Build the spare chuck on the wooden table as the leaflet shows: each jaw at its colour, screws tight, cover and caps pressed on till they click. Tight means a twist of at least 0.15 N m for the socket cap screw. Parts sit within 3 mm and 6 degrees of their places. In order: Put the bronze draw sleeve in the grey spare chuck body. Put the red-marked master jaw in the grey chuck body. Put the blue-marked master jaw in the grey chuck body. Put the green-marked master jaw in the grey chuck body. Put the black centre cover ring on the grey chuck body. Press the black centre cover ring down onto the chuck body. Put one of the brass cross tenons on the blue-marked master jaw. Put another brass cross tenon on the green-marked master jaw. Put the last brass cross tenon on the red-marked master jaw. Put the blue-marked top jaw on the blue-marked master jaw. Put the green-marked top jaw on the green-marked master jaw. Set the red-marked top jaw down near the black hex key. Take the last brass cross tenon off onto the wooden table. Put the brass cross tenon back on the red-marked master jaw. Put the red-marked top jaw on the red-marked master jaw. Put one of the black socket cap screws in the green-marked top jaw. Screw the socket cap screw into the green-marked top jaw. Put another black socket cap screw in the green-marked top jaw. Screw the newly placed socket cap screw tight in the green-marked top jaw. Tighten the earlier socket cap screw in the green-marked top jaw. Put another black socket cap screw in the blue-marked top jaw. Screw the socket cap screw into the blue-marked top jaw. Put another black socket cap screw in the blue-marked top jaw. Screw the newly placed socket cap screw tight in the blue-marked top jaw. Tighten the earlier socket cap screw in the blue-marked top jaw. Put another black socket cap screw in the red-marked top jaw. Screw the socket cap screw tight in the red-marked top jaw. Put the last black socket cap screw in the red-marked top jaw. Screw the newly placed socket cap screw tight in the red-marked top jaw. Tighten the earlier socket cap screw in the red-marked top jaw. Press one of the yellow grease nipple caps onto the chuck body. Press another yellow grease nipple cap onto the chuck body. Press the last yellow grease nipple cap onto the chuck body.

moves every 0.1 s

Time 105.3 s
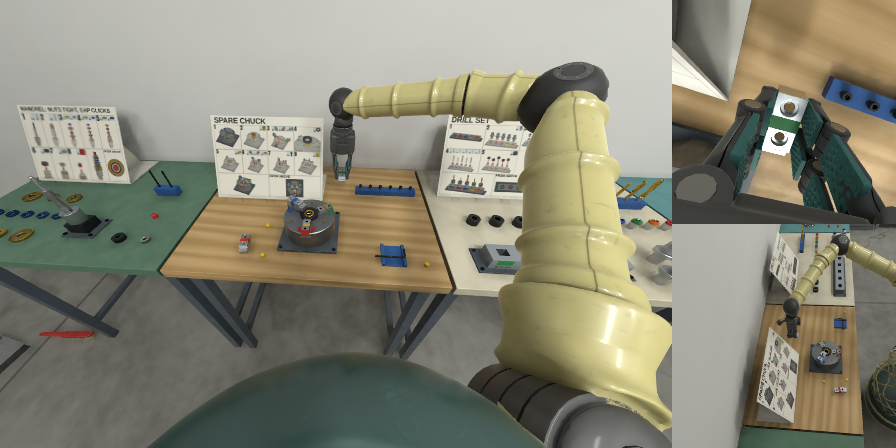C545 R506612432500600501600500491024e602532364 E485545

R483481452499534500500e504477488
R483482452499534500500e502476488
R483484451499534501500e500475488
R483490451499534501500e498477489
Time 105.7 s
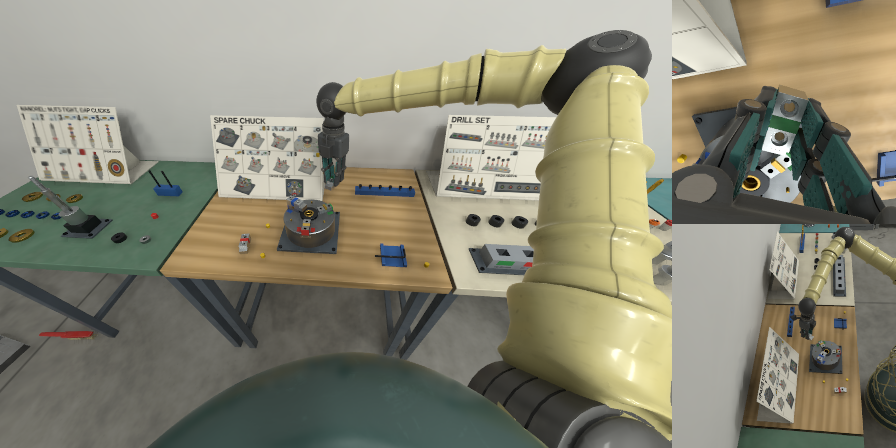C545 R499605411500600501582500443024e604522358 E485545

R484498453499534500500e495480491
R486508461499529500500e493486495
R490515472499523500500e492492499
R494515484499515500500e495497501
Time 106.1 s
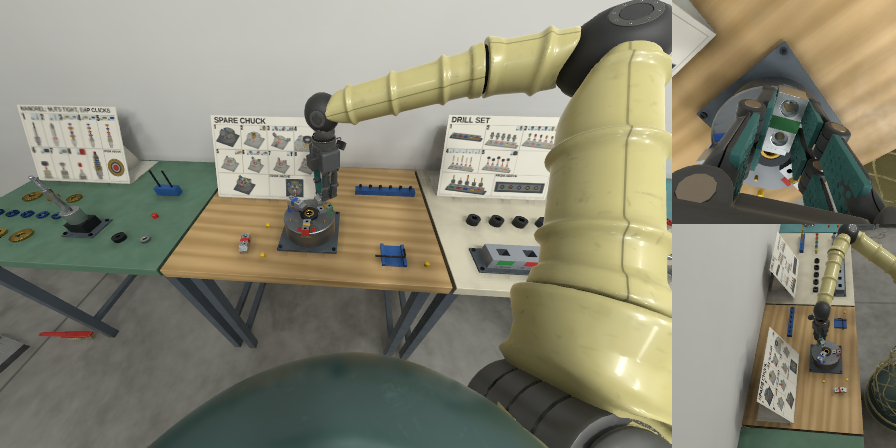C545 R494607394501600500550500413024e601515356 E485545

R497510493500507501500
R499505498
R500502499500500500500
R500500500
